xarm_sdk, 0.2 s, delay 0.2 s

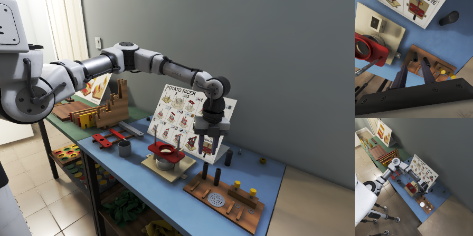R 570 -361 131, -1 1 -100, 46 -89 -1, 35. Base. Camera 66 -458 456, 85 37 -38, 42 -91 6
arm.set_servo_cartesian([570.3, -361.3, 131.1, -179.4, 0.0, 27.4])
arm.set_gripper_position(274)
base.move(0.0, 0.0, 0.0)

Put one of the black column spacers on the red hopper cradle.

arm.set_servo_cartesian([569.9, -365.5, 100.0, -179.8, 0.0, 36.3])
